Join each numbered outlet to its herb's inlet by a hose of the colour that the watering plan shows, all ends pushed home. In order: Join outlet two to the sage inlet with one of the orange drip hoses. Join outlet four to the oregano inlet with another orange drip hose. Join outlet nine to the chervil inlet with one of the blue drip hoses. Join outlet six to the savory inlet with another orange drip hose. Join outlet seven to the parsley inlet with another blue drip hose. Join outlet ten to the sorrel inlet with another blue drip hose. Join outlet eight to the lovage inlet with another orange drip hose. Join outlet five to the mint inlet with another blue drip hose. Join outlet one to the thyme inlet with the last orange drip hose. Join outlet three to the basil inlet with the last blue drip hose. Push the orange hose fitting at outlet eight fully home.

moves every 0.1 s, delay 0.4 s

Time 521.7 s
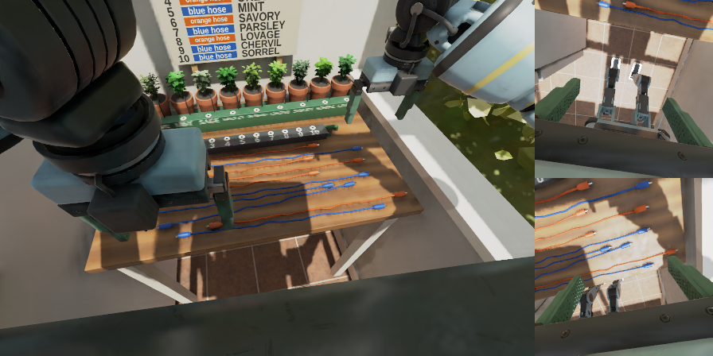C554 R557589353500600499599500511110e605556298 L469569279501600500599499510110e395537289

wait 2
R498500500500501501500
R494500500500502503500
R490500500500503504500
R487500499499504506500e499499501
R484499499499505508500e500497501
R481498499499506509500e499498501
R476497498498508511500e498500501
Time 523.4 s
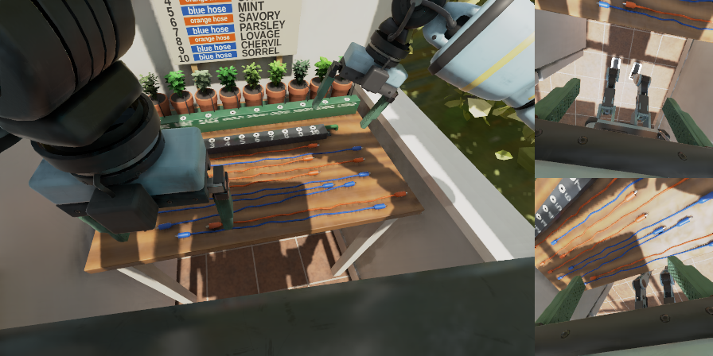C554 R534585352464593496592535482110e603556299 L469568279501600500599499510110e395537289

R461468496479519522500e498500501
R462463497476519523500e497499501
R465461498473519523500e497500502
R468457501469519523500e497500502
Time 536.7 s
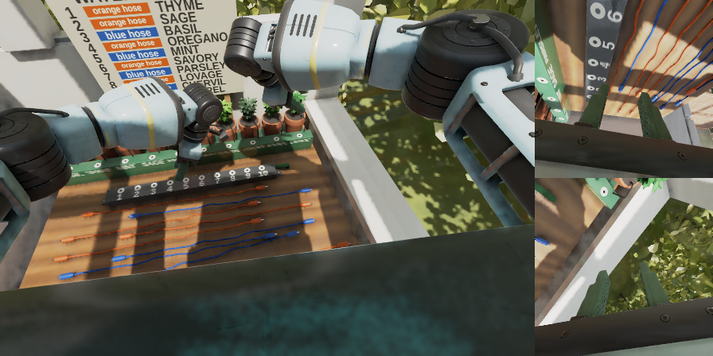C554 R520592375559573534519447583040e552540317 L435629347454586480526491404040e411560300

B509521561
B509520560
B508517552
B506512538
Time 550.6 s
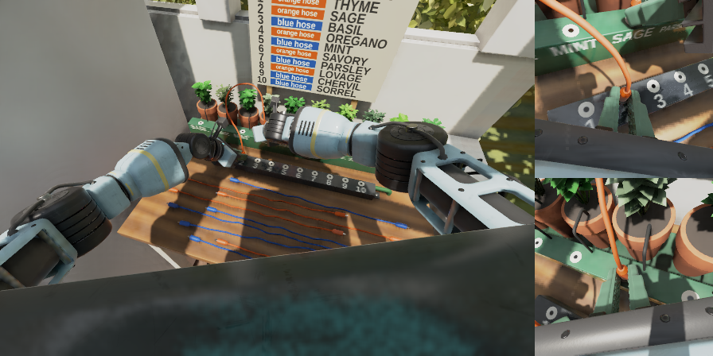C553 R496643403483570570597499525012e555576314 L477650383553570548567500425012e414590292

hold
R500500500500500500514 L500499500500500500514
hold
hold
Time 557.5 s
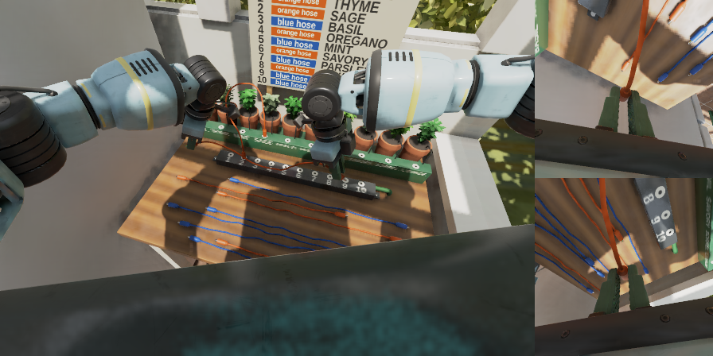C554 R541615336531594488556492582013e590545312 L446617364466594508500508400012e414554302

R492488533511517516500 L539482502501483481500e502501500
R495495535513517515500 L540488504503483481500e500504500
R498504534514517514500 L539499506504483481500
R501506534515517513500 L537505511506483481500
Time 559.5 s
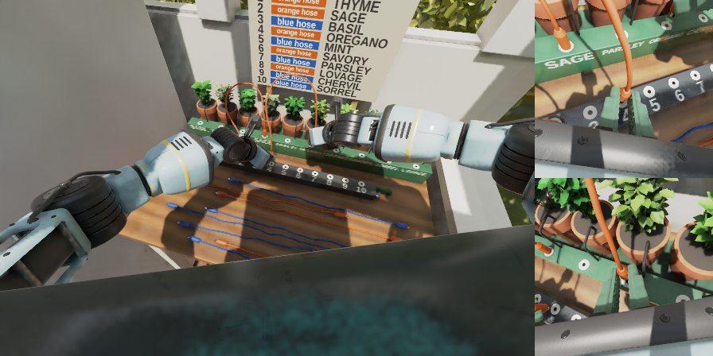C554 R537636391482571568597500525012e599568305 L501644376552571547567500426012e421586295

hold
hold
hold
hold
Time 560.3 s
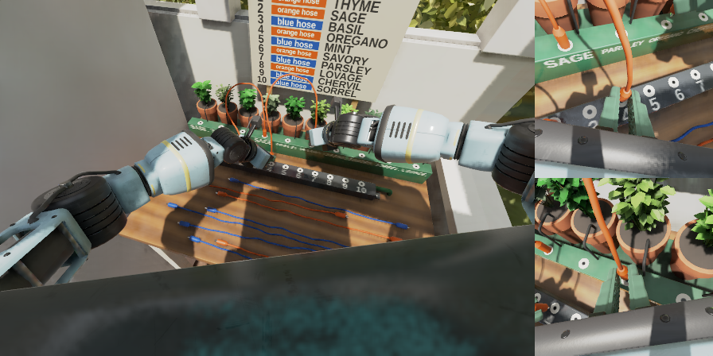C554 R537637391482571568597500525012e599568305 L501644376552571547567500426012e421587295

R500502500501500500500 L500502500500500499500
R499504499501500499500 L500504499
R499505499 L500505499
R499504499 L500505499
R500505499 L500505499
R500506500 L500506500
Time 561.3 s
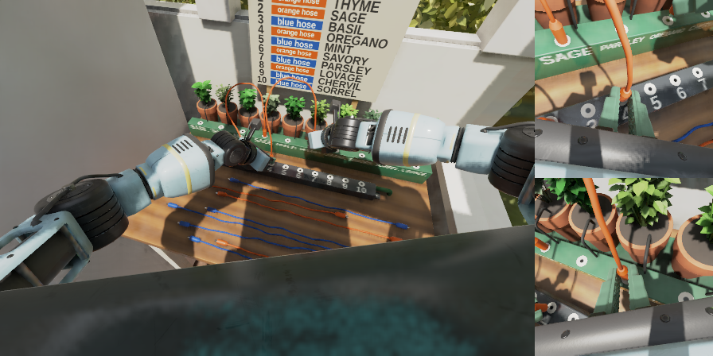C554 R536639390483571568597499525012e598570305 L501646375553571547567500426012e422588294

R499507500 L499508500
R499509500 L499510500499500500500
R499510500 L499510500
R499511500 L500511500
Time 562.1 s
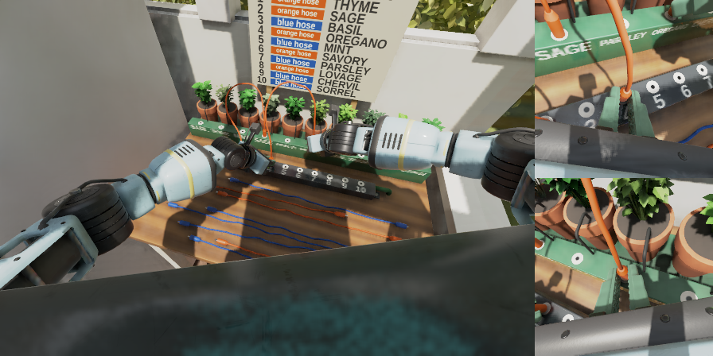C553 R536643391483570570597499525012e597573305 L501650376554569548567500425012e423590294

R499501500 L499502500
R500499500 L499500500
L499499500
hold
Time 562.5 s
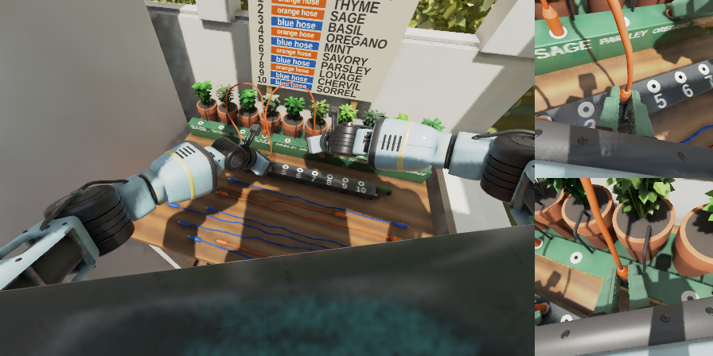C553 R537643391483570570597499525012e597573305 L501650376554569548567500426012e424590293

hold
hold
hold
hold
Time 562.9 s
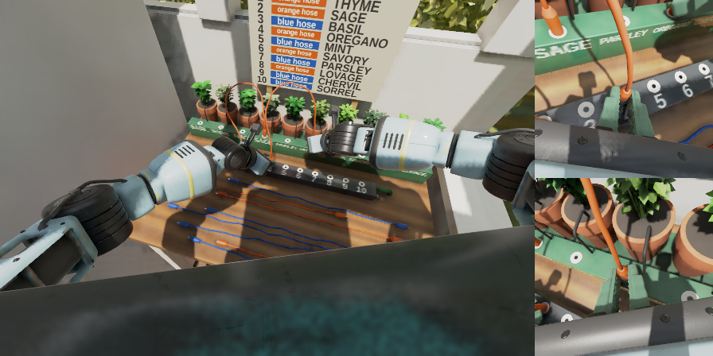C554 R536643390483571569597499525012e597572304 L501650375553570547567499425012e423590293

hold
hold
L500500500
hold
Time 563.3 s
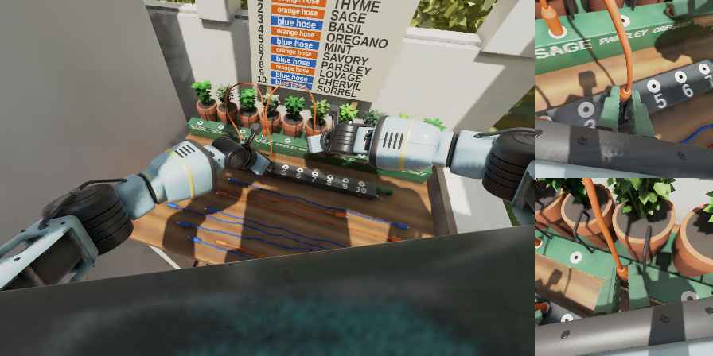C554 R536643390483571568597499525012e597572304 L501650375553570547567500425012e423590293

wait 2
R500500500500500500514 L500500500500500500514
hold
R500500499 L500500499
hold
R501500498 L499500499
R503490490 L493493495
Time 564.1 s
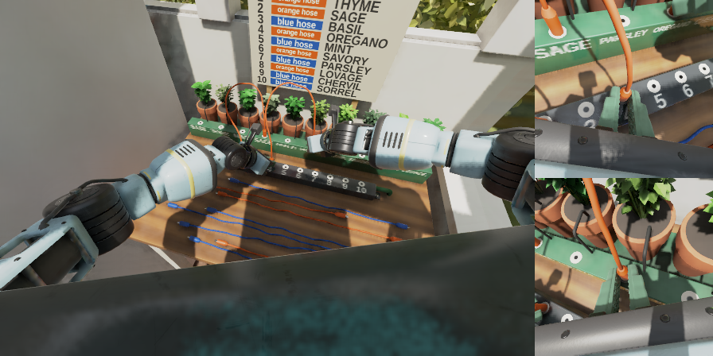C554 R536643390483571568597499525015e597572304 L501650375553570547567500425015e424590293

R505478480 L486485489
R508468469500499499500 L477482482499500502500
R509464464499497497500 L471483477497501505500
R508469470495492491500 L469487477494503511500
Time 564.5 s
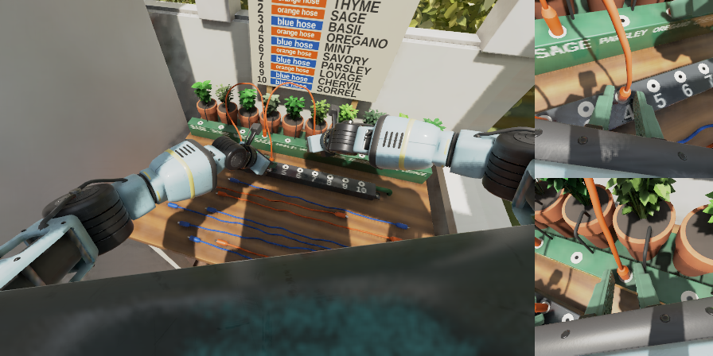C554 R537642390483571568597499525026e597572304 L501650375553570547567500425026e423590293

R506479480491488484500e505469503 L472491480491505515500
R504486487490486481500 L475495483489505517500
R502489490489485481513 L476497485489505518514
R502489491489485481500 L477496485489505518500
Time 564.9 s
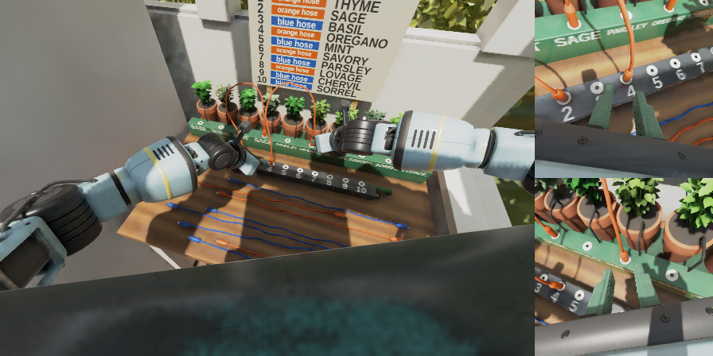C554 R539630378483572568596497527026e608566299 L492643368551573546566501425026e409587291

R502489492489485481500 L477496485489505518500e505478510
R502490492489485482500 L476498485489505519500
R501489493490485482500 L476499487489504519500
R501489494490485481500 L476500487489504518500
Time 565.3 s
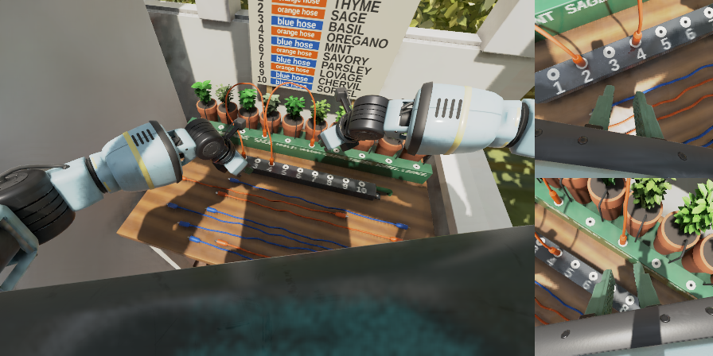C554 R541622371490584554586480547032e608554301 L480640361534588532560506420027e404579293

R501488495490486481500 L476500487489505518500
R500487495490486482500 L475501487489505518500
R500488496490485482500 L476501488490505518500
R500493498490485481500e472488511 L475502488490504518500
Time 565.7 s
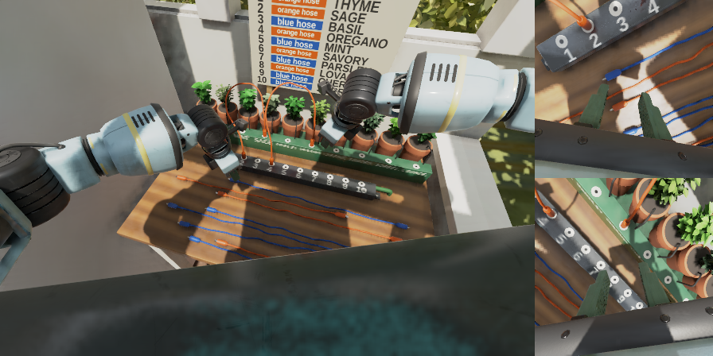C554 R542618368503592539566469568039e602547305 L470639355509598517553509416040e406571297

R499499498490486481500e469492511 L476503488490504518500
R498506499490486481500 L475504489489504518500
R499512499490485482500 L475504489489505518500
R500515499490485482500 L476505489490505518500
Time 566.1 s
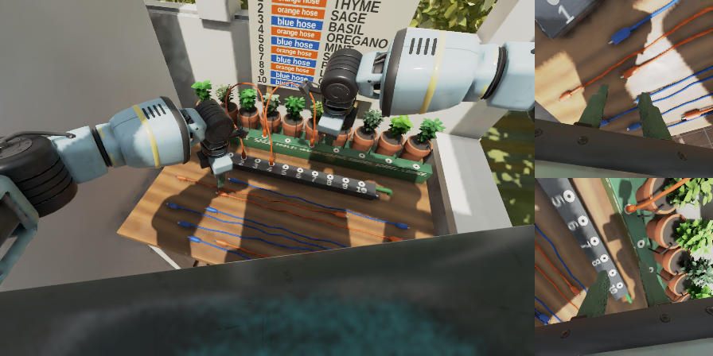C554 R542612366521594527539466586039e593541310 L459640349484599502544509411040e411568299

R500513500490486482500 L475504489490504518500
R499514500490486482500 L471504487490504517500
R499515500491486483500 L469505486491504516500e502503500
R499509500495491489500 L479503491495503510500
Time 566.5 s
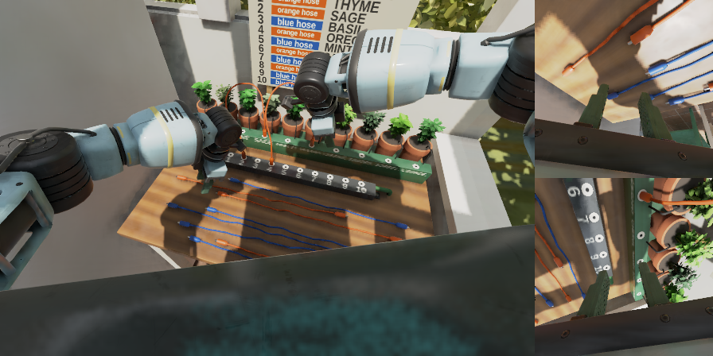C554 R541614365542589520510474596039e580540315 L448642345458590490536506407040e417568301

L493501497
hold
hold
hold
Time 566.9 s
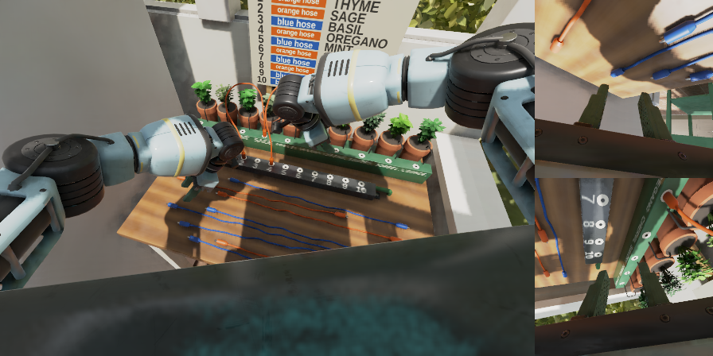C554 R541620365560578517485490598039e567545318 L436644339435574482529501404040e421570301

hold
R500500500 B500501497
B500503488
B501505474
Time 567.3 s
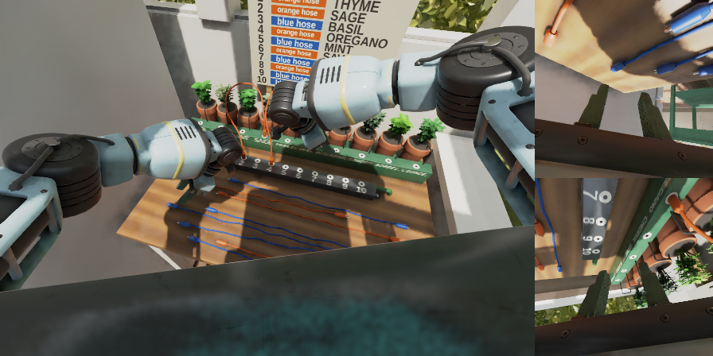C554 R541621365562576518482492598039e566545318 L434644338433572482527501404040e420570301

B501508461
B502511449
B502513440
B502515432
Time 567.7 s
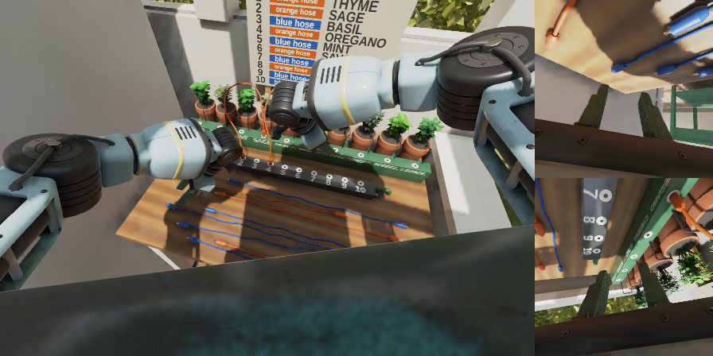C554 R541621365562576518482492598039e566545318 L434644338433572482527501404040e420570301

B502516427
B503516425
B503516426
B502516428
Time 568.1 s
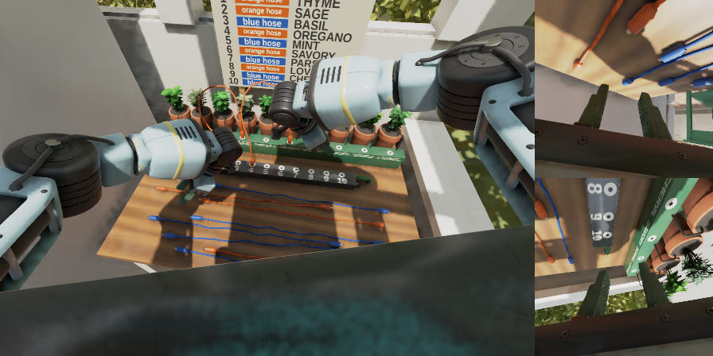C554 R541621365562576518482492598039e566545318 L434644338433572482527501404040e420570301

B502514433
B502512442
B502510452
L500500501 B501508463
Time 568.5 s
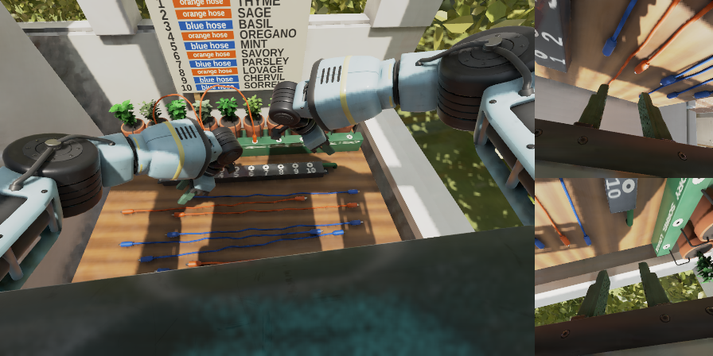C554 R541621365562576518482491598039e566545318 L434644338433572481527501404040e421570301

B501506476
B500503490
hold
hold
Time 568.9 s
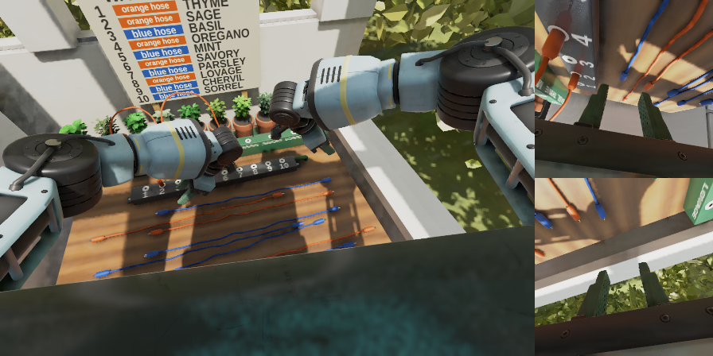C554 R541621365562577518482491598039e566545318 L434644338433572481527501404040e421570301

hold
hold
hold
R502517500497495494500 L483504492499500501500
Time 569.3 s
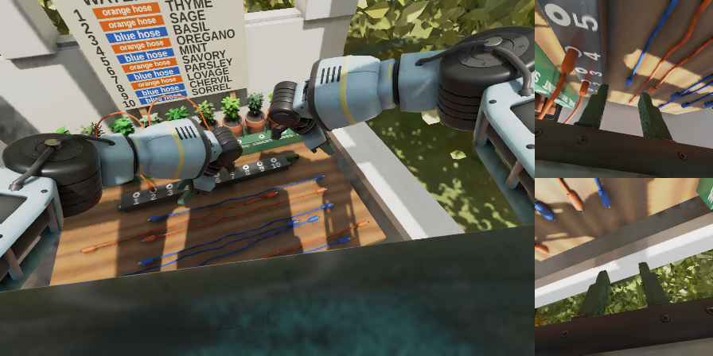C554 R541621365562576518482492598039e566545318 L434644339433572482527501404040e421570301

R504535500494491489500 L467507484
R502548499495493491500 L462509481499500501500
R500548499 L466506484
R501543498500500500500 L473505487
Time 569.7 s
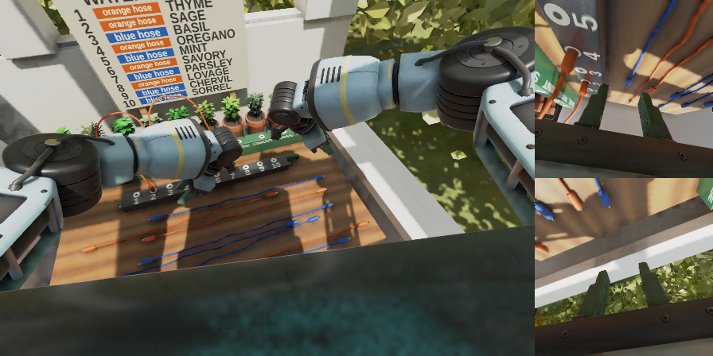C554 R541621365562576518481492598039e566545318 L433644338433572482527501404040e420570301

R501532498e491519497 L480504489
R500517498 L489502494
hold
R500500500
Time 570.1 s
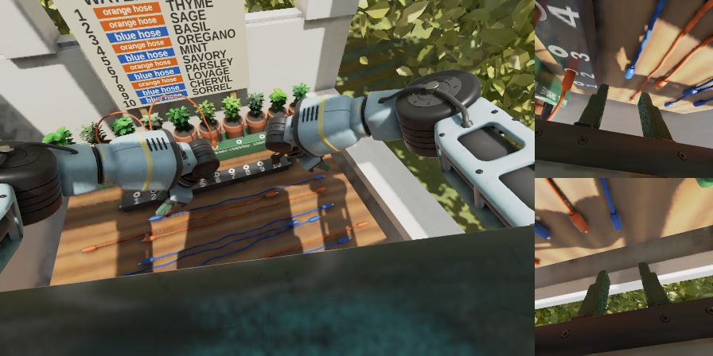C554 R543641364569570519473501596039e559558318 L418647331432571481527500404040e407570297

hold
R500502500500500500484 L500502500500500500483
R498509502 L497510499
R497516503 L495519497e504507499
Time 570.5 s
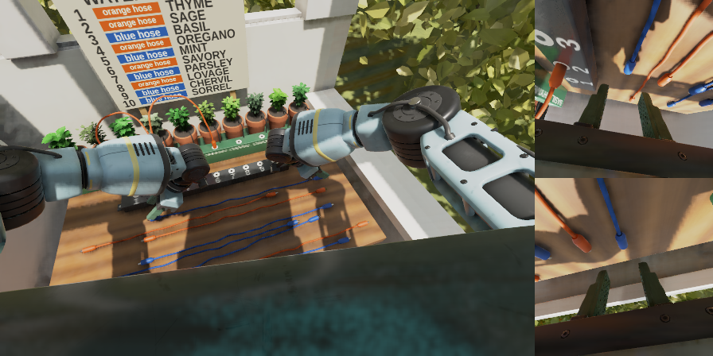C554 R543647364568571519473500596039e556564317 L414648329432571481527500404040e401570295

R497519503e494522494 L496522497
R499518502 L498518499
R500517500 L500516500
R500512500 L500512501
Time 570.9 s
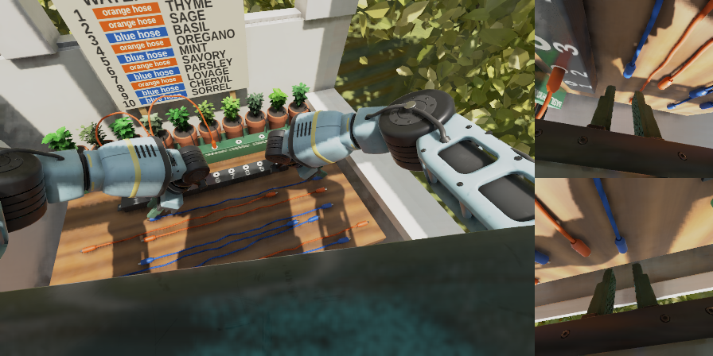C554 R542650364568571519473500596023e555565317 L413651329432571481527500404023e401571295

R500508500 L500508500
R500506500 L500505500
L500506500
hold
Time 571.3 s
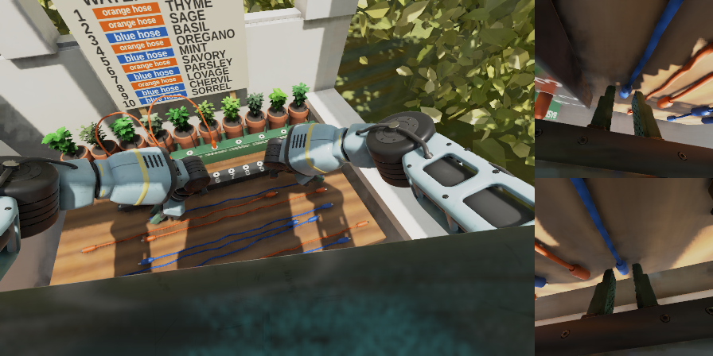C554 R542657365568571519473500596023e552573314 L412659328432571481527500404023e404575295

R500504501500500501476 L500506499500500499476
hold
L500506500
hold
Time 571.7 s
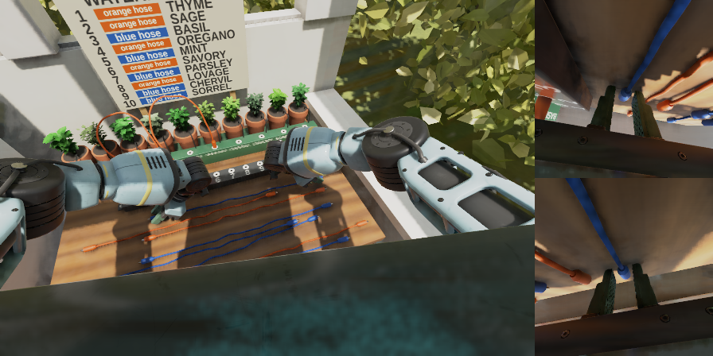C553 R542659366569570519473500596024e550575314 L412659329431570481527500404024e405576296

hold
hold
hold
hold
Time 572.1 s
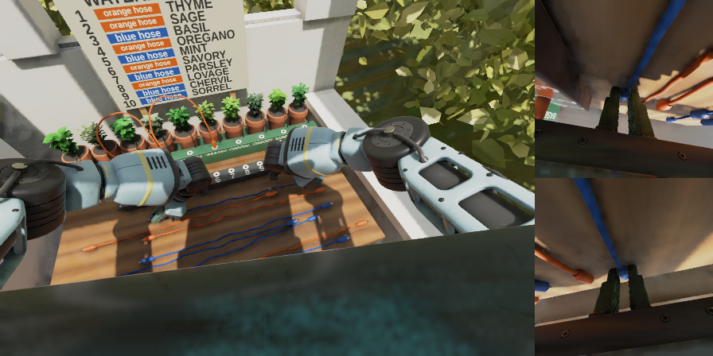C553 R542659365569570518474501596013e551575315 L412659329431570481527500404012e405576296

R496489506 L500492503
R493474508 L502477505
R491454510 L505458508
R488447507500501501500e502466507 L508449507500499500500
R485448505502505506500e505465506 L514447508502498497500e497461507
R484453503505510511500 L519449511504496494500e499457507
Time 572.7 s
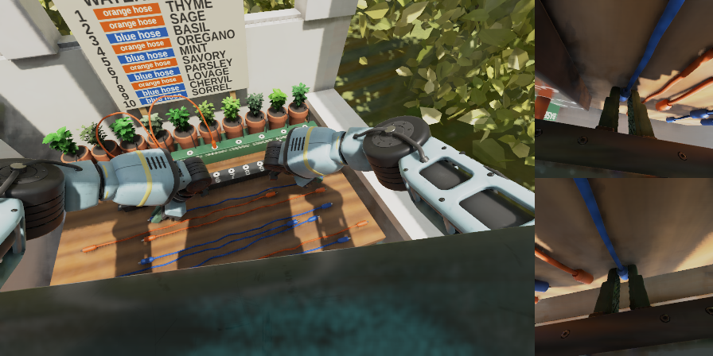C553 R541658365568571519473500596012e551574314 L413658328432570480527500404012e404575295

R486462501506514515500 L525455513507494489500e498458504
R486472499506515518500 L531463512509492484500e494468499
R486475498506517518500 L535469512510490481500e492479497
R484476497505518518500 L537475512509489480500e494489497
